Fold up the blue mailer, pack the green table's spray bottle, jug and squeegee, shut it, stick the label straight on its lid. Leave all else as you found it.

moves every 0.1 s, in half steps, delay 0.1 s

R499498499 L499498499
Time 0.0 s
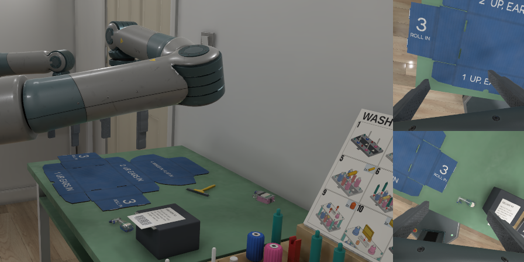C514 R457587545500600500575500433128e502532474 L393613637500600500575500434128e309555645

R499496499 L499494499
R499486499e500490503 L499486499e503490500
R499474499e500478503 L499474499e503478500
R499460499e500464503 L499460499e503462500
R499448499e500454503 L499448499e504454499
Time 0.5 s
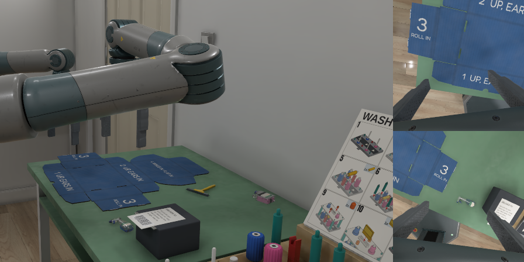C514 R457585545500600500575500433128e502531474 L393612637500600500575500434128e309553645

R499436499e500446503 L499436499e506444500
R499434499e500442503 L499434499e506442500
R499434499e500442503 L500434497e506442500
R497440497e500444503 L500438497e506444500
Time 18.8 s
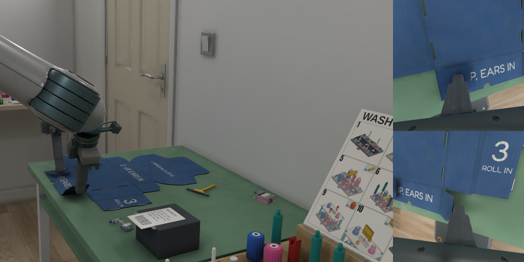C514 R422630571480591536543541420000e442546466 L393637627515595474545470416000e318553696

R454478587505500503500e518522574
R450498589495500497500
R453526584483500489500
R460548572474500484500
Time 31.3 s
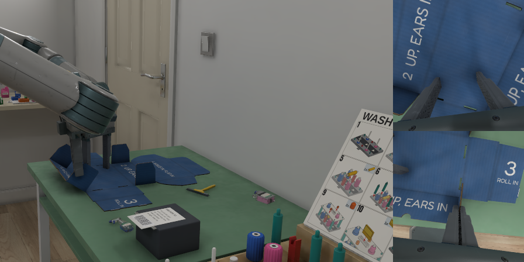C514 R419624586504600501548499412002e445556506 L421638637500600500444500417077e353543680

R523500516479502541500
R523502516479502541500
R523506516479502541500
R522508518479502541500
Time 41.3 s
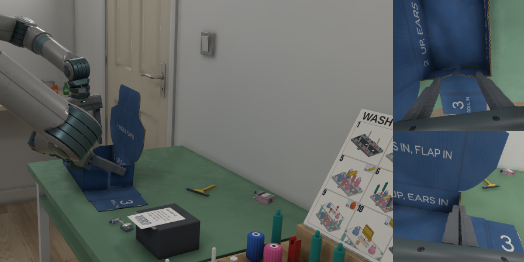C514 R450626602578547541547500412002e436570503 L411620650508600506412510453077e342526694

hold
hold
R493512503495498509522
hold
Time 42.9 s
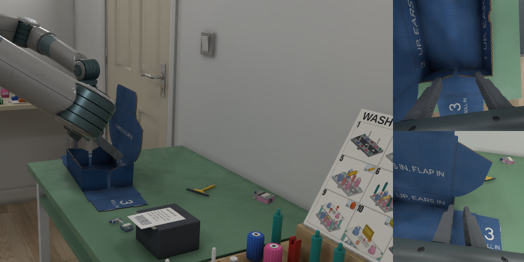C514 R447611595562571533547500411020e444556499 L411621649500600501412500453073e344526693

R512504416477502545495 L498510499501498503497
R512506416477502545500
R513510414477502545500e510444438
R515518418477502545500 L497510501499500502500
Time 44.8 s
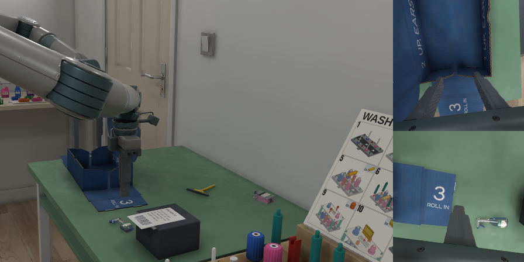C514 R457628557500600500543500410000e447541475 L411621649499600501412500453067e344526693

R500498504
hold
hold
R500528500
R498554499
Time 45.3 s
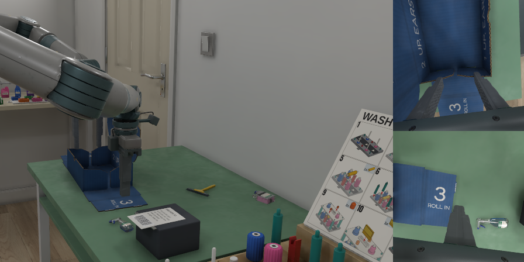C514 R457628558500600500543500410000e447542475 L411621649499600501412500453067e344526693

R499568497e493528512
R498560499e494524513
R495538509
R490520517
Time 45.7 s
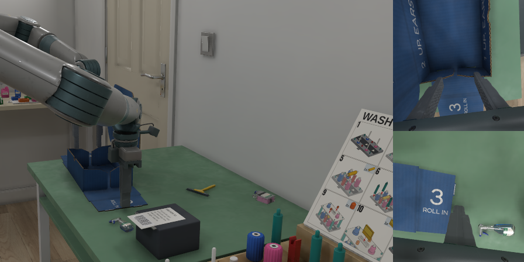C514 R457637557500600500543500410000e446545477 L411621649499600501412500453067e344526693

R492504516
R495498511503500499500
R495486509510500504500
R494470510520500510500
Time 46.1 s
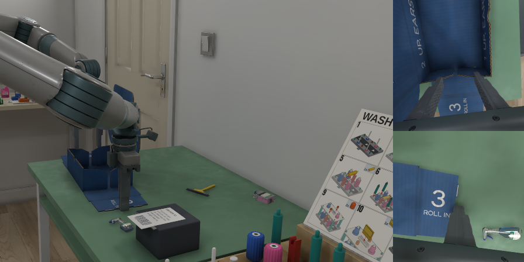C514 R456639559500600500543500410000e446547479 L411621649499600501412500453067e344526693

R494458513531500514500 L497510498
R491452515540500520500
R490454520546500521500
R488456523547500522500
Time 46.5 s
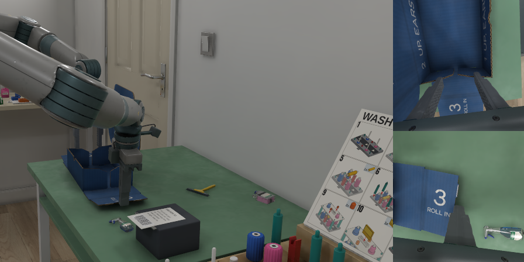C514 R456634560493599514543515411000e444545471 L411621650499600502412500453067e344526693

R487458529547500522500
R482462536544500520500
R476466551535500515500
R467472564524500510500e499512509
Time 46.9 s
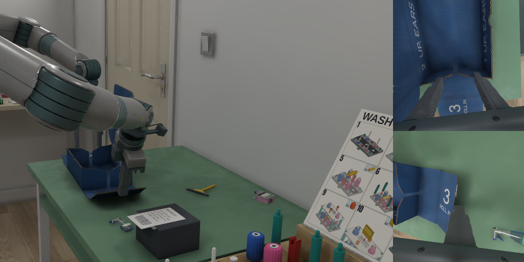C514 R454628563481591538539542418000e440544460 L411621650499600501412499453067e344526693

R462478577e510514534
R459484583505500503510e515516552
R462472577500500500507e520506555
R462462573497500498528e523502559
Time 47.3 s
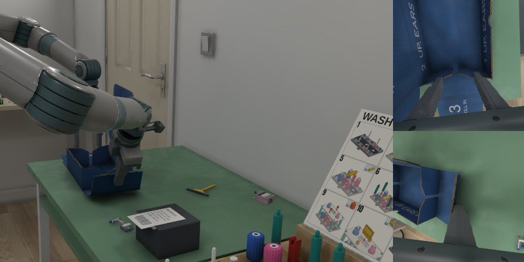C514 R449624574477585547537552423010e441546464 L411621650499600501412499453067e344526693

R463462571493500496500
R463474571491500495540
R463498571493500496519
R465518568
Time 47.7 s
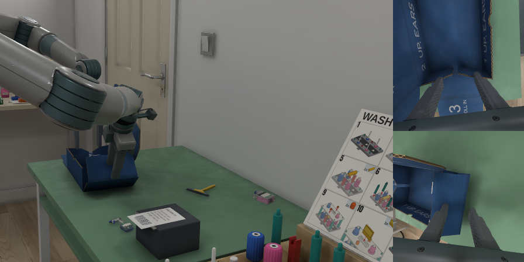C514 R443619586479587544538549421045e444546473 L411621650499600501412499453067e344526693

R475522548
hold
hold
R496502502
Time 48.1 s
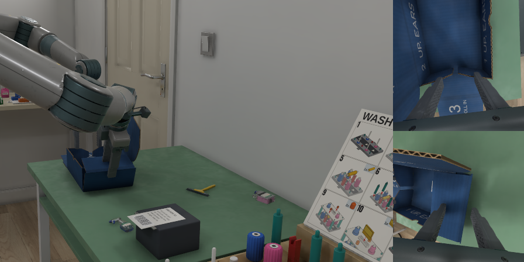C514 R439621595480588543538547421055e445549482 L411621650499600501412499453067e344526693

hold
hold
R493500512498500499486
R488498523498500499472
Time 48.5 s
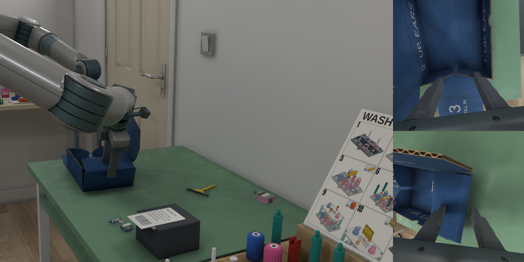C514 R439621595480588543538548421055e445550482 L411621650499600501412499453067e344526693

R485498533
R485500533498500499500
R488506528495504485500
R495512520492510471504
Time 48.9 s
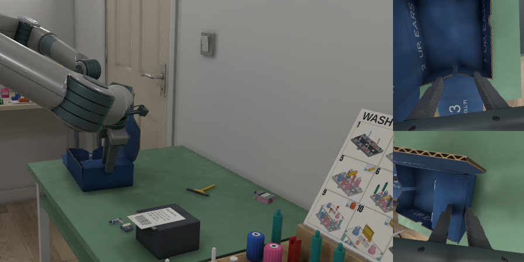C514 R437621599480588542538547420028e446550486 L411621650499600501412499453067e345526693

R502516513489514460500
R503518514490514456500
R509518512490514452500
R510520514491512450500
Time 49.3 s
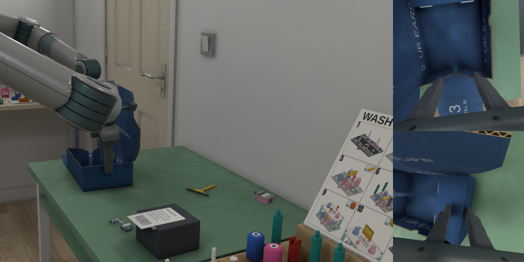C514 R437622601499593538541535416033e446551492 L411621650499600501412499453067e344526693

R517520515493510451500e490528558
R520520517494508452500e488528558
R524518517495506450500
R526518516495506450500
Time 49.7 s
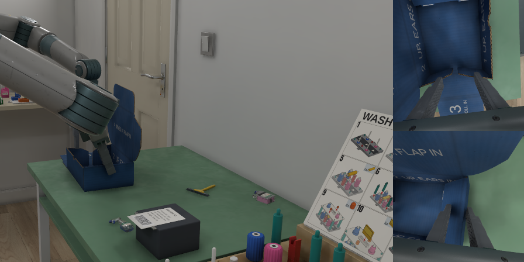C514 R439625603527591532543518412033e445555500 L411621650499600501412499453067e345526693

R527518517495504450500
R528518515495504450500
R530516512497502449500
R532516508497500449500e476530542
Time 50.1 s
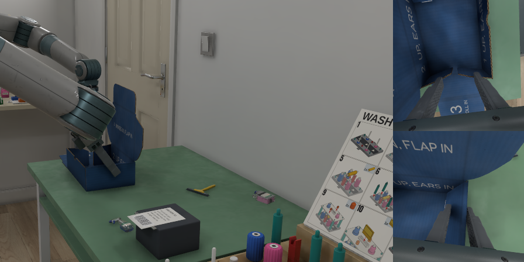C514 R443627605552581528544503410033e442561510 L411621650498600501412499453067e345526692

R534516507497498449500e479528538
R532516506497496451500e479526534
R523512505499498464500
R516510501498500480485
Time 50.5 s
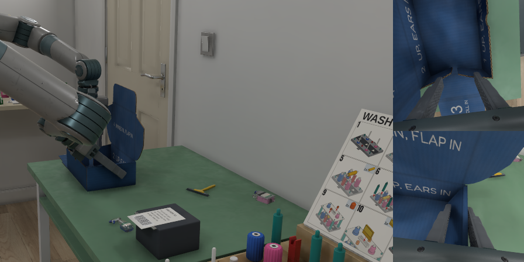C514 R448629606573563527544489411034e438566516 L411621650498600501412499453067e345526692

hold
R512510496499504494490
R511512493495506497490
R509510494495506497490
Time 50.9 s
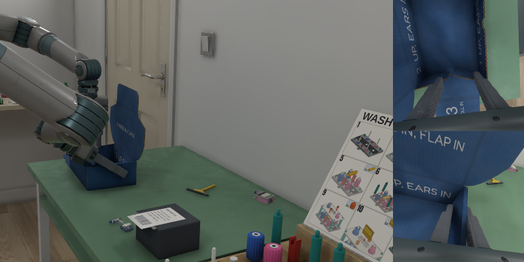C514 R449629607576557530545487412026e437567516 L411621649498600501412498453067e345526692

R509508494495504497490
R507508493498504499490
R507506493503504502490
R506506494511504505490
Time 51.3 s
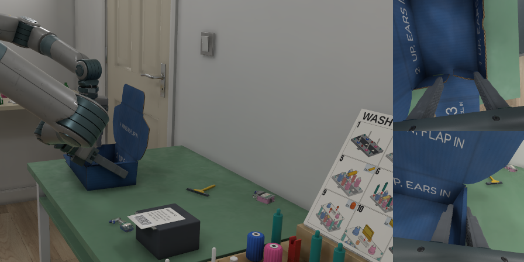C514 R450629607577557530545487411021e437567516 L411621650498600501412498453067e345526692

R505506496516504508490
R504504498518504509493
R504504498513504506494
R505504496505504503495
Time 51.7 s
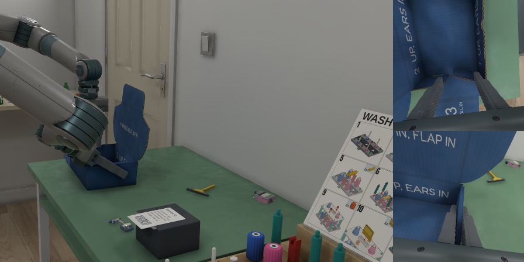C514 R450630606574557535545497411010e438567510 L411621650497600501412498453067e345526692

hold
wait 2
R504520498e496504507
R504536498e492510509
R505554496e486518508
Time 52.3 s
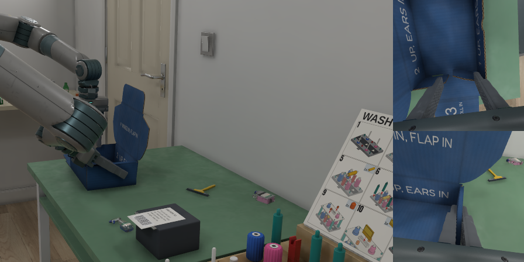C514 R450630606573557536544500410009e437568509 L411621650497600501412498453067e345526692

R505568496e481528507
R505576496e478532505
R505570496e478532505
R505556496502502497490e479528504
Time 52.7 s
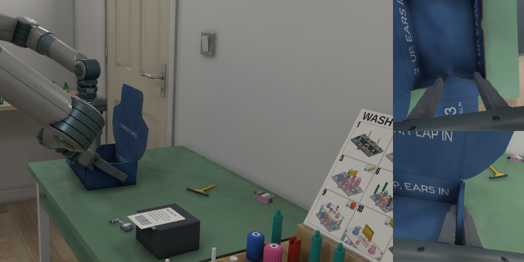C514 R450633606572559536544500410010e437568510 L410621649498600501412499453067e345527692

R505546496501504494510
hold
hold
R509534496
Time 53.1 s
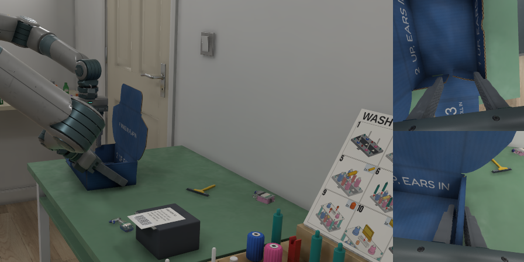C514 R449636606570562535544501410020e437568510 L411621649498600501412498453067e345527692

hold
R509534496504504486490
hold
hold
hold
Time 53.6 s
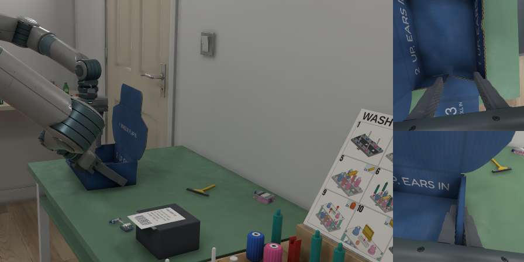C514 R449636606570562535544501410010e437568510 L411621649498600501412498453067e345527692

hold
R503518499501502494497 L496478510499492497500
R499504502501500498505 L493450519499484497491
R497502501500500500500 L491442534501470498500
L485452543501460498491
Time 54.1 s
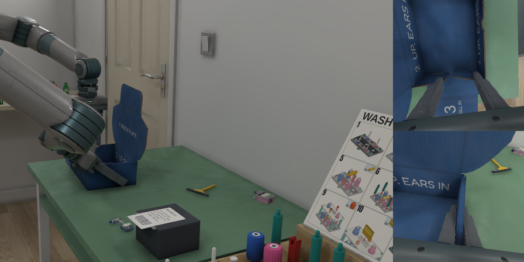C514 R449636606570562535544501410010e437569510 L410619651498600501413499450057e343525693

L481476550501452498500e467484522
L479490553501450498492
L480500556500450500500
L481502557500450500491
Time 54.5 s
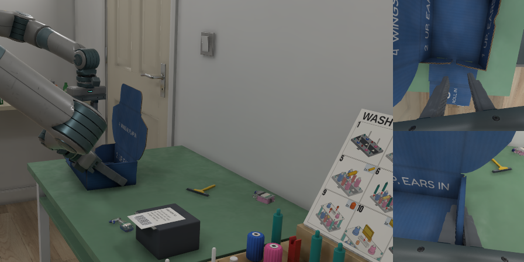C514 R449636606570563535544501410010e437569510 L408613659499600501428500430040e338522698

L481502557500448500500
L480502556500448500491
L480504556501448498500
L480506556501450498492
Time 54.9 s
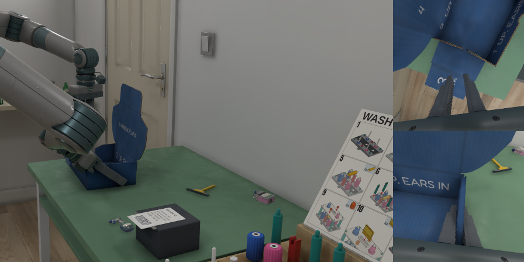C514 R449636607570563535544501410010e437569510 L405613668499600500452500412022e331522701

L480508556501450498500e471502513
L481512554500450500493
L480518551500450500500
L480524548500450500494
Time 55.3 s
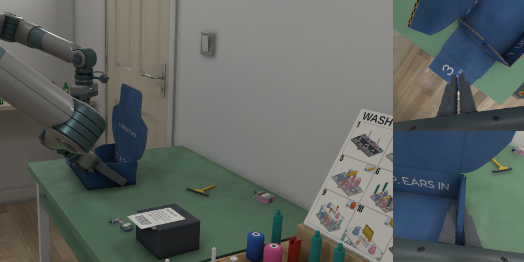C514 R449636607570563535544501410009e437569510 L402615677499600500479500402005e325522704

L479530546501450498500
L478536543501448498500
L479538541501448498500
L479538538501448498500
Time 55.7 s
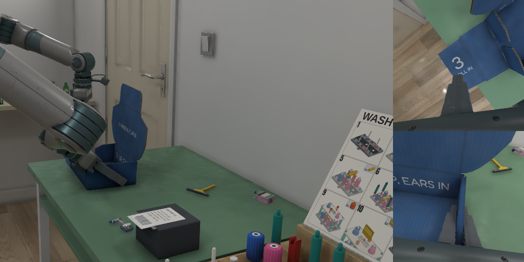C514 R449636607570563535544501410009e437569510 L399619685499600500508500400000e320525705

L479540538500450500500
L481536535500452500500e486516501
L485526524500466500500
hold
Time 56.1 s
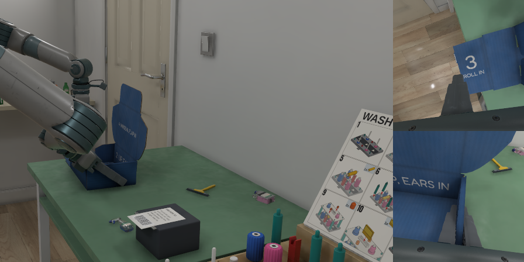C514 R449636607570563535544501410009e437569510 L396626692500600500537500407000e317529705

L496504502
hold
hold
hold
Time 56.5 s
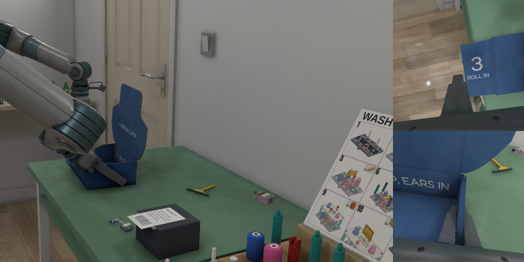C514 R449636607570563535544501410009e437569510 L395628694500600500544500410000e316529706

L497526498
L494554499500498500500
L491568499
L494562499
L499540490501498498500
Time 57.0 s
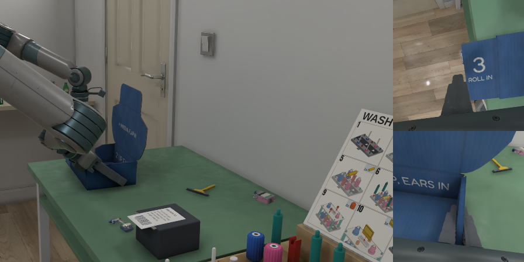C514 R449636607570563535544501410009e437569510 L394634694499600500545500410000e317533704

L504520482
L506504483
L505496489
L502482492491500495500
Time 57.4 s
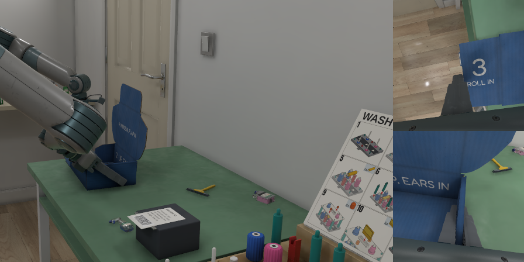C514 R449636607570563535544501410009e437569510 L394640692500600500545500411000e318536703

R500502500 L504466490482500491500
L506456487470500484500
L506454483462502481500e451492514
L508454479457502478500
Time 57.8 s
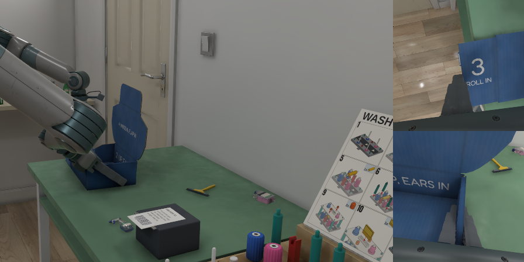C514 R449636607570563535544501410009e437569510 L394636692504600493545492411000e314535705

L512456477454500476500
L515458472454500476500
L518462464455500477500
L524466449465500481500
